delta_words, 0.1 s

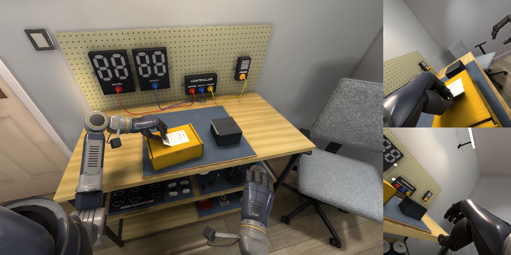R 185 469 275, 27 53 80, 17 -85 50, 39, tips 15 20 125, 21 74 125, 4 74 125, -13 74 122, -28 76 109. L -119 448 461, 43 88 18, -79 47 -40, 0, tips 15 -39 124, 21 -51 126, 4 -53 124, -12 -55 121, -28 -50 109. Base. Head 17 41. Camera 561, 0 65 76, 100 0 0

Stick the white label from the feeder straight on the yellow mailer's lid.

R right 0 open 1t500500500i500500500m500500500r500500500l501500500 L right 5 down 1 away 2 tipnear 4 tipleft 7t500501500i500498500m500498500r500498500l500498500 B500500500
